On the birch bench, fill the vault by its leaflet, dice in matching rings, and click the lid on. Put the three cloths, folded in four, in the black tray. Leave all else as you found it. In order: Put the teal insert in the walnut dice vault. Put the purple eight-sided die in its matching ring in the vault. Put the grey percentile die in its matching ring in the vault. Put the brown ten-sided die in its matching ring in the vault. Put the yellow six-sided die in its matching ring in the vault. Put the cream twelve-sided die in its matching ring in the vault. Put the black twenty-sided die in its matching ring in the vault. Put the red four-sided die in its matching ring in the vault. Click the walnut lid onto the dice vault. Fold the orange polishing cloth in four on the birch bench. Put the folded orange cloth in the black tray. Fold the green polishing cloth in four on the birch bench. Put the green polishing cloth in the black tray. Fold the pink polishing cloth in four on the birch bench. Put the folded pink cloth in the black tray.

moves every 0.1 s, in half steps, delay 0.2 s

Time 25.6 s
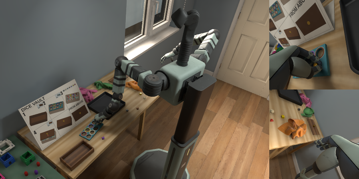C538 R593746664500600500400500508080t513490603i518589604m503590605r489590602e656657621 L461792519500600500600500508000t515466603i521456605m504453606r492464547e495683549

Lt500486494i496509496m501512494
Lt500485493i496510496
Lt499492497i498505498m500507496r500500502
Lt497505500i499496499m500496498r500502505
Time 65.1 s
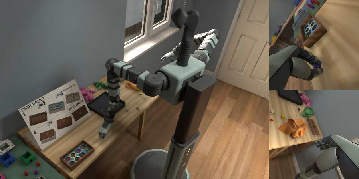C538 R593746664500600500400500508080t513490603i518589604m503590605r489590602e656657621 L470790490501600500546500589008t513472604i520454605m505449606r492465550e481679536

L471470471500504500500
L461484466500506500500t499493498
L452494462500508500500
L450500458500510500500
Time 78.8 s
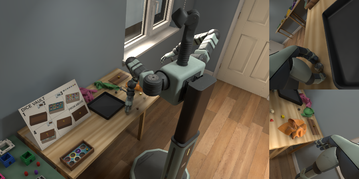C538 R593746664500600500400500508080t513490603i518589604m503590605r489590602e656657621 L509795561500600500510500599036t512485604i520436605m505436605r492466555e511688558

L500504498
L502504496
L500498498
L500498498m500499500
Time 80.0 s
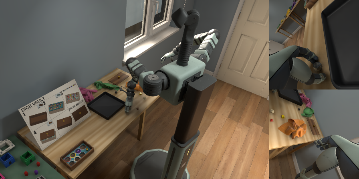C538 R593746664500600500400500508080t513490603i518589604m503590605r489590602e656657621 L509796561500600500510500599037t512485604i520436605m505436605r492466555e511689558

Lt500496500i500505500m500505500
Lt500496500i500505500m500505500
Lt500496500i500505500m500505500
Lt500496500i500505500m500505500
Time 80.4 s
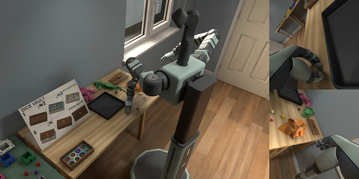C538 R593746664500600500400500508080t513490603i518589604m503590605r489590602e656657621 L509795561500600500510500599026t512480604i520442605m505441605r492466555e511689558

Lt500496500i500505500m500505500
Lt500496500i500505500m500505500
Lt500496500i500506500m500505500
Lt500499500i500501500m500501500
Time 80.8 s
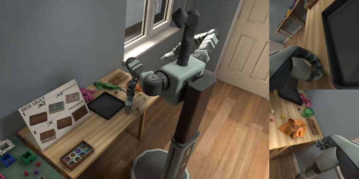C538 R593746664500600500400500508080t513490603i518589604m503590605r489590602e656657621 L509795561500600500510500599015t513476604i520448605m505448605r492466555e511689558

Lt501494499i499502499m500502499r500500499
Lt501491497i499503498m500502498r500500497
L500494496
L502490496t501491498i499506499m500504499
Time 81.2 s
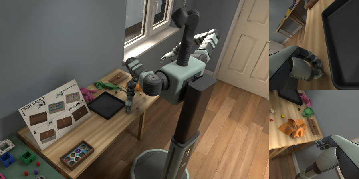C538 R593746664500600500400500508080t513490603i518589604m503590605r489590602e656657621 L509795561500600500510500599013t512475605i520450606m505450606r492466555e511689558

L500486498m500505499r500500498
L500488498t500493498i499506498r500500498
L500492496
Lt501492498r500500498
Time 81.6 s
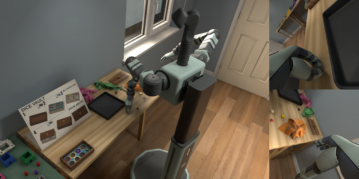C538 R593746664500600500400500508080t513490603i518589604m503590605r489590602e656657621 L509794561500600500510500599011t513474605i520450606m505450606r492466552e511687558

hold
hold
L498478496r500499499
L496456490
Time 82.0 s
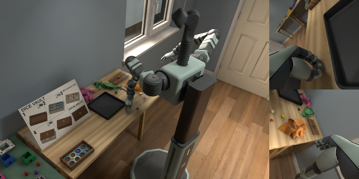C538 R593746664500600500400500508080t513490603i518589604m503590605r489590602e656657621 L509793561500600500510500599011t512475605i520451605m505451606r492466550e510686558

L489438480
L483438469500504500500
L468456449500514500500
L457480432500520500500
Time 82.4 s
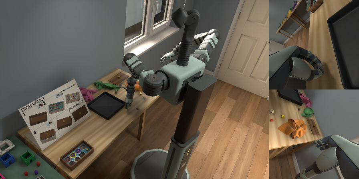C538 R593746664500600500400500508080t513490603i518589604m503590605r489590602e656657621 L508785559500600500510500599011t513475605i520451605m505451606r492465549e507679557

L451494422500522500500
L449498418500524500500
L449500418500524500500
L449500418500524500500
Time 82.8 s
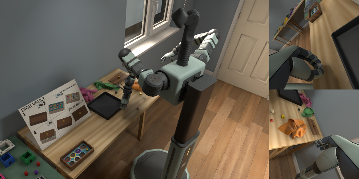C538 R593746664500600500400500508080t513490603i518589604m503590605r489590602e656657621 L500779547500600500523500597011t513475605i520451605m505451606r492465549e498670551

L448498416498524502500
L449498418498524502500i500504499r500499499
L449500418500524500500
L449500418500524500500
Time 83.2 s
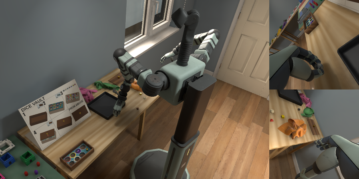C538 R593746664500600500400500508080t513490603i518589604m503590605r489590602e656657621 L489779530500600500540500592011t513475605i520451605m505451606r492465549e491668546

L449500418500526500500
L449498418500526500500
L450498416500524500500
L450500416500524500500
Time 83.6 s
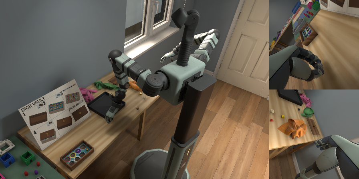C538 R593746664500600500400500508080t513490603i518589604m503590605r489590602e656657621 L478780513500600500556500583011t513475605i521451606m505451606r492464548e484667539

L448500416500524500500
L449500418500524500500
L449500418500524502500
L450500418500524502500
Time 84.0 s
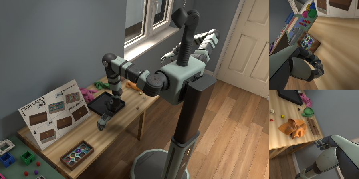C538 R593746664500600500400500508080t513490603i518589604m503590605r489590602e656657621 L467779496500600500570500572011t513475605i521451606m505451606r492464548e476668528

L450498418500524500500
L449498418500524500500
L448500416500526500500
L450500418500526500500
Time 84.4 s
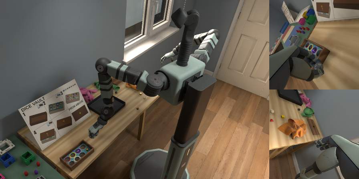C538 R593746664500600500400500508080t513490603i518589604m503590605r489590602e656657621 L456780479500600500581500558011t513475605i521451606m505451606r492464548e469667511

L450498418500526500500
L451498420500524500500
L451500420500524500500
L451502422500524500500
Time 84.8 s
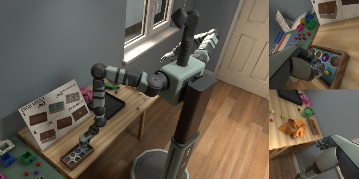C538 R593746664500600500400500508080t513490603i518589604m503590605r489590602e656657621 L445780461500600500590500543011t513475605i521451606m505451606r492464548e466667496

L455512428500522500500
L461522438502518500500
L474530457502510500500
L487532477500504500500
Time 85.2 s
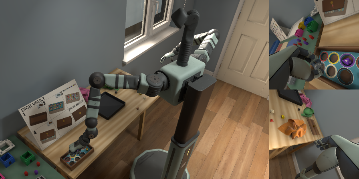C538 R593746664500600500400500508080t513490603i518589604m503590605r489590602e656657621 L434781445500600500596500527011t513475605i521451606m505451606r492464548e465674484

L496522492
hold
hold
hold
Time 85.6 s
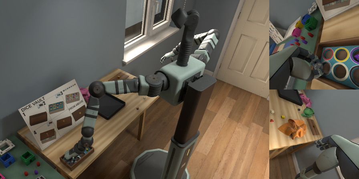C538 R592746663500600500400500508080t513490603i518589604m503590605r489590602e656657621 L430787439500600500598500522011t513475605i521451606m505451606r492464548e466681477

hold
hold
L502500500
L504500502
hold
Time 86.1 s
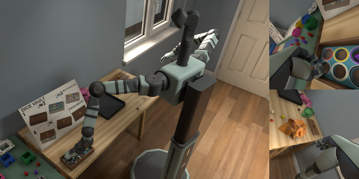C538 R592746664500600500400500508080t513490603i518589604m503590605r489590602e656657621 L430787439500600500598500522011t513475605i521451606m505451606r492464548e466681477

hold
L502498498
hold
L500500500
L498502502
L498504502
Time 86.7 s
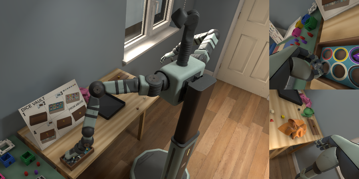C538 R592746664500600500400500508080t513490603i518589604m503590605r489590602e656657621 L431787439500600500598500522011t513475605i521451606m505451606r492464548e466681477

L498506502500502502500
L500506500t502491498i498505499
L500508500
L500506500
